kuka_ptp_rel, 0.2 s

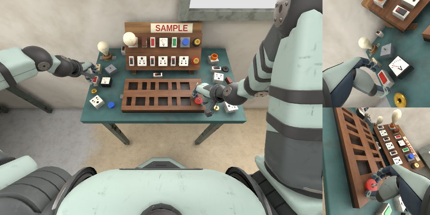R joints 138 -8 -17 135 -40 25 -41, 422 -164 43, 2 0 -100, 86 50 2, 30, tips 12 15 104, 20 57 105, 5 58 105, -9 36 47. L joints 120 59 46 104 42 15 -49, 544 325 46, 0 0 -100, -100 -1 0, 56, tips 13 -4 105, 20 -73 105, 5 -73 105, -9 -34 56. Torso joints 659. Base. Head 0 63. Camera 117 1 571, 45 0 -89, 0 -100 0

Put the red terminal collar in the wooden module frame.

R: PTP_REL {A1 0.03, A2 0.13, A3 -0.09, A4 0.18, A5 -0.09, A6 0.06, A7 -0.28}
R: GRIP(31.2)
R: SET_thumb({thumb_x 0.0, thumb_y -3.0, thumb_z 0.5})
R: SET_index({index_x 0.5, index_y 1.5, index_z 0.6})
R: SET_middle({middle_x 0.0, middle_y 1.5, middle_z 0.5})
L: PTP_REL {A1 -1.23, A2 -0.22, A3 -0.40, A4 -0.28, A5 -1.42, A6 0.68, A7 -0.28}
L: GRIP(48.9)
L: SET_thumb({thumb_x 0.1, thumb_y -3.0, thumb_z 0.6})
L: SET_index({index_x 0.0, index_y 2.6, index_z 0.0})
L: SET_middle({middle_x 0.0, middle_y 2.9, middle_z 0.0})
